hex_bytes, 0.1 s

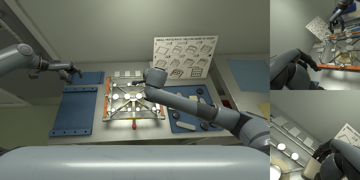R 67 573 378, 0 100 -1, -2 1 100, 50, tips 16 13 123, 27 80 125, 6 80 124, -13 41 58. L -323 522 376, 23 97 -12, -76 11 -64, 24, tips 17 -18 124, 26 -74 125, 6 -44 75, -13 -40 66. Base. Head 0 60. Camera 753, 0 87 50, 100 0 0

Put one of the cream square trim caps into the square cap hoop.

93C89F7FE7FD7F77EBA22800800800800800800800800800800800800800800800800800800BF5800800800800800800800800800800800800800800800800800
